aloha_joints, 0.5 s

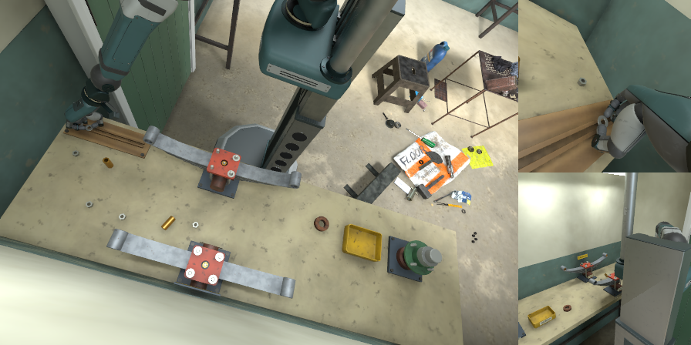R joints -34 83 64 -4 0, 617 393 9, 0 0 -100, 83 56 1, 8, tips 17 30 106, 18 63 107, 7 44 71. Torso joints 824. Base. Camera 112 741 866, -9 -41 -91, -95 -24 21
[-0.592, 1.447, 1.114, -0.070, 0.000, 0.09, 0.017, 0.030, 0.106, 0.018, 0.063, 0.107, 0.007, 0.044, 0.071, 0.824, 0.000, 0.000, 0.000]

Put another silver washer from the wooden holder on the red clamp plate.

[-0.591, 1.420, 1.143, -0.070, -0.001, 0.00, 0.018, 0.034, 0.104, 0.019, 0.057, 0.105, 0.007, 0.044, 0.066, 0.824, 0.000, 0.000, 0.000]
